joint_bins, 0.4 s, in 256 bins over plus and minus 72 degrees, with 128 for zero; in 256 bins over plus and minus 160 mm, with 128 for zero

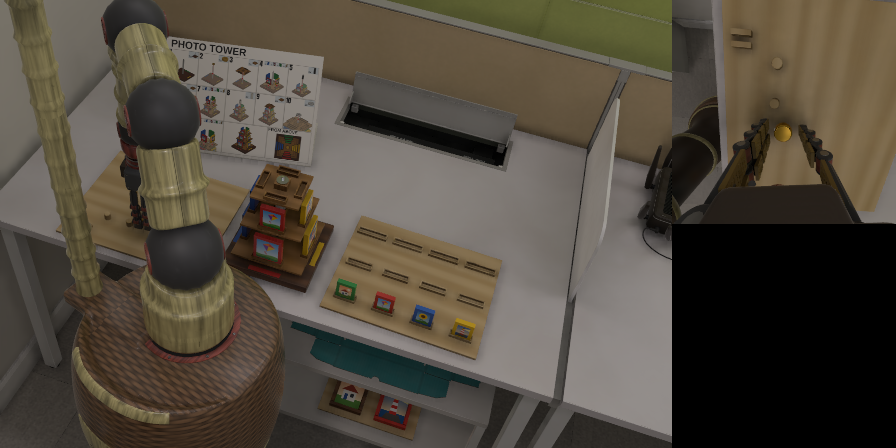R joints -54 30 46 83 -1 21 -59, 337 428 45, 0 -1 -100, 92 40 -1, 47. Torso joints 307. Base. Camera -556 -586 1454, 60 33 -73, 56 -82 9

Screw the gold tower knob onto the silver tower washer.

128 128 128 128 128 127 128 91 128 128 128 128
